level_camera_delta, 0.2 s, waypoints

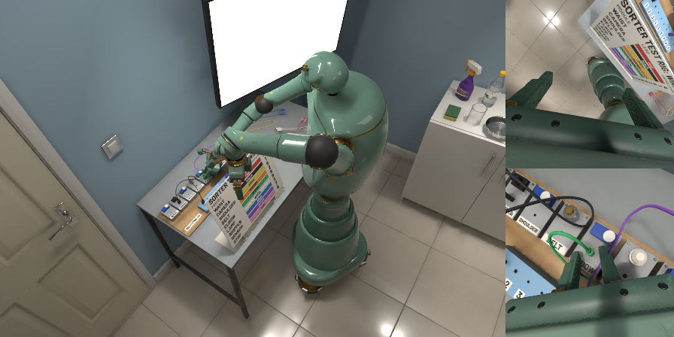R -384 1429 1167, -55 83 -10, -16 0 99, 28. L -136 988 760, 0 100 0, 3 0 100, 110. Base. Camera 1487, -7 77 64, 100 10 0

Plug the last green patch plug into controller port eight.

R508488502501500500500 L501500500500500500500 B500500500
